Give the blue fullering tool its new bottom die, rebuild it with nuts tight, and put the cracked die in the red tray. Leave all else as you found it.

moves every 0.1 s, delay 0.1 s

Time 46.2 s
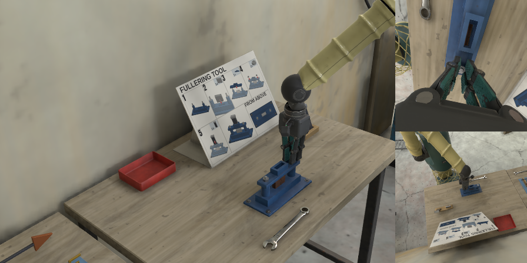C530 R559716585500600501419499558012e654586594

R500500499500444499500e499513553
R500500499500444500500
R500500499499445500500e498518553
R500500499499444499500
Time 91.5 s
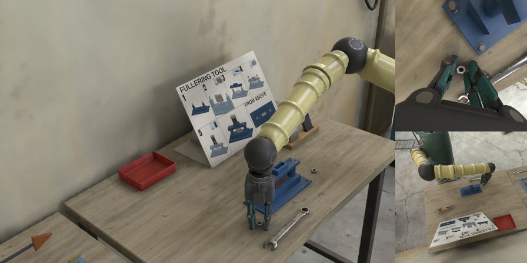C530 R529738535500600500598500483026e606648622

R500457500511486501500e505475482
R502451503516479501500e508467476
R505448507518475502500e512462477
R511454516520473504540e519460488
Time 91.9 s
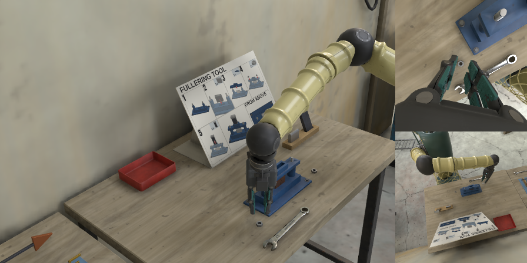C530 R529719536497598517600502506026e610635614

R519465529521472506540e527460503
R525479539520473508540e533464518
R529490543517475508531e536470528
R529497543515478508500e536476532
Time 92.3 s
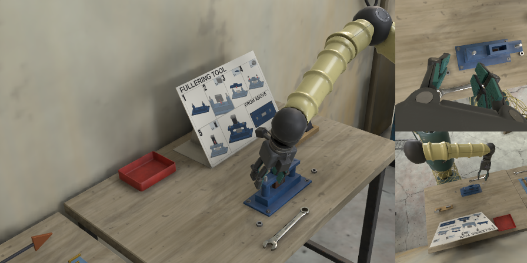C530 R538706549476589539589504546072e624620620

R529500542514479508500e536480532
R525500535512482507500e532484528
R519499527509487505500e525489521
R511500516506492502500e515495513
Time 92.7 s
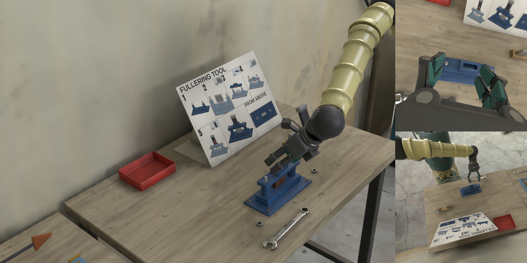C530 R550705565454576545571502570076e638613632

hold
R501500500
R500500499
hold
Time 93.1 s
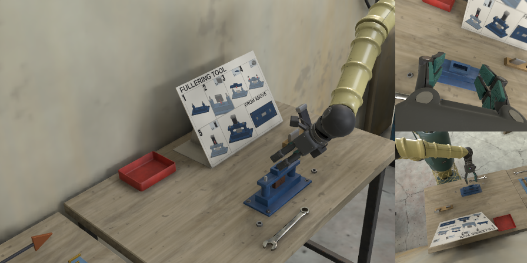C530 R552706568451574546568500574076e639613634

R498503502
R494509505
R491513508
R490515509
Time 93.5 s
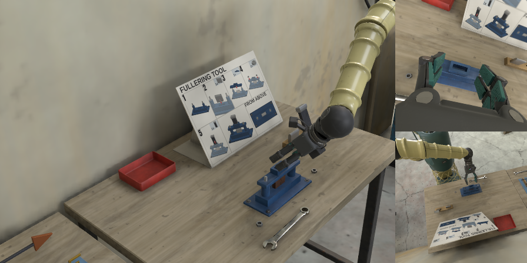C530 R550708570451574546568499573076e638614634

R491515509e493510505
R492513507500500501500e493510505
R494509506
R497504503
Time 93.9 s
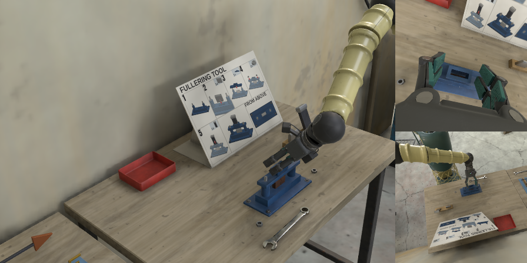C530 R547714573451574546568500573076e636617636

hold
hold
R500500499500500500464
hold
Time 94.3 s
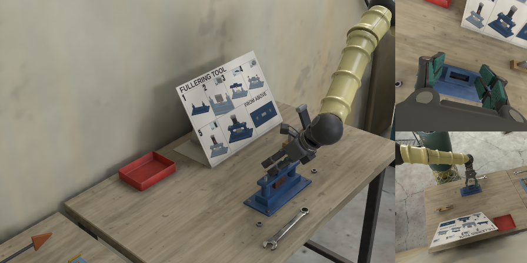C530 R546715574451574546568500573076e635618636

R500500500
hold
hold
hold
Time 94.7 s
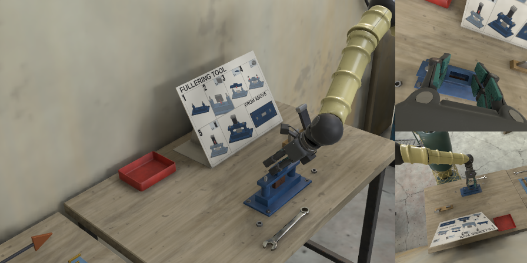C530 R546715574451574546568500573055e635618636

R499491500
R500481500e508493502
R502471500e513490503
R508471501e516488504
R526479503e522487509
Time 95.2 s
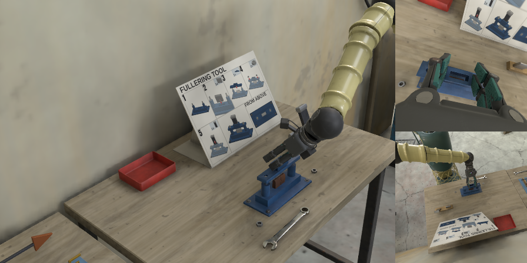C530 R547707574451574546568500573055e640614637

R543490506e526488514
R552498508e528490516
R553504509e527491516
R550513508e520496514
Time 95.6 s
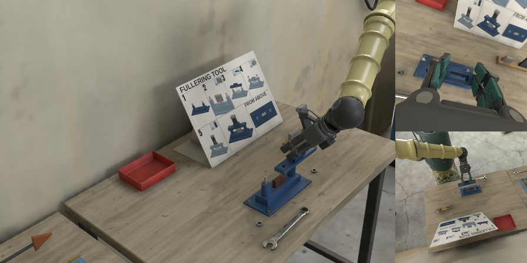C530 R562704576450574545568501574055e649611642

R544522507e510501510
R529536504e493509504
R514546502e478516498
R504546500e472519495
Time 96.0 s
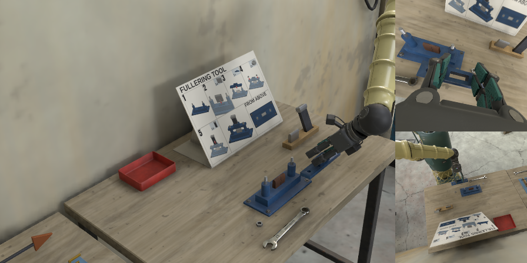C530 R580714579450574546568501574055e653611647

R502538499e475518495
R502526499
R501516499
R501507499
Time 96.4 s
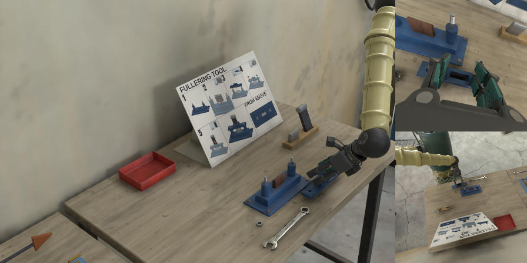C530 R581732579451574546568500573055e641619644

R501502499
hold
hold
R500498499
hold
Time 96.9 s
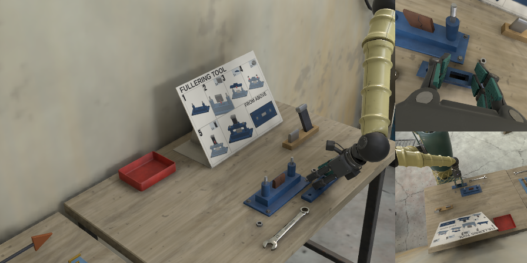C530 R581733579451574546568500573055e641619644

hold
R501498500
R500500500500500500516
R500500500
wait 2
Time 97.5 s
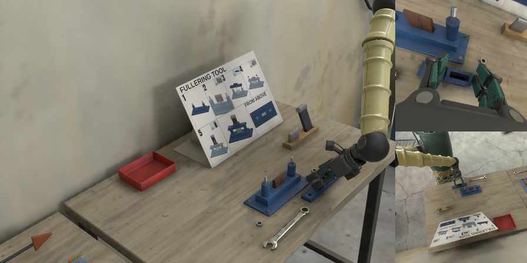C530 R581733579451574546568500573072e641619644

hold
R500494500
R500485499500500500496
R491478495501500501500e507490497
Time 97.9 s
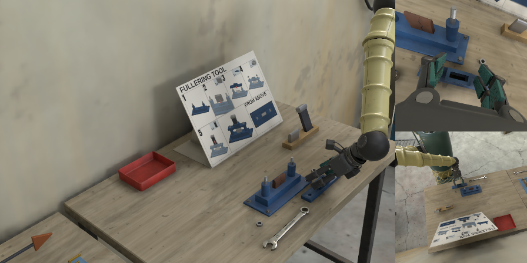C530 R581730579451574546568500573071e643617644

R479477490502500502500e499492490
R468482485502500502500e490494481
R462487481503500503500e482497475
R461490480503500504500e479500473
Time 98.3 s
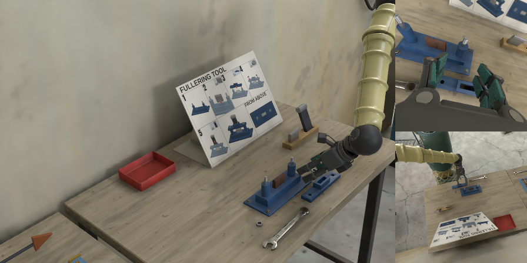C530 R568722573449571548568500573068e639615637

R462492482503500504500e480501474
R469494485e485501479
R478496489501500502500e489502485
R488497494501499502500e494501492
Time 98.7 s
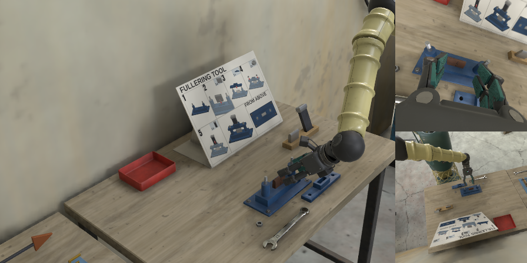C530 R555719567447568551569500573068e632616628

R496499498
hold
hold
R495505504
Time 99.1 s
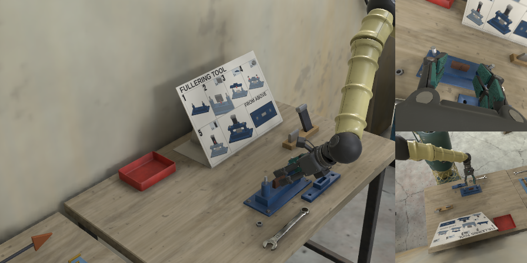C530 R554719567445567551568500573068e631615627

R490510508
R487514511
R488514511e494512506
R490512509e494512506
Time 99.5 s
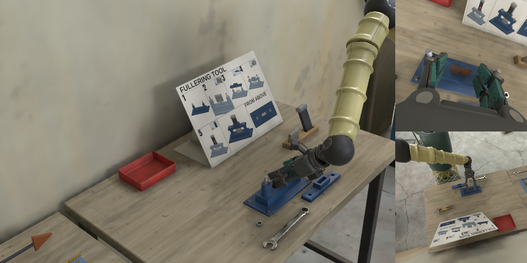C530 R549724570445567551568500573068e630618628

R492510508e495509504
R495506505
R498502501
hold
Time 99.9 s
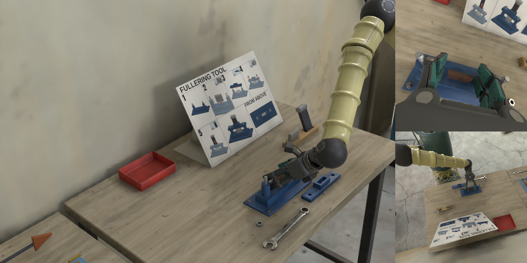C530 R546727573445567551568500573068e628622630

R500500500500500500467
hold
hold
hold
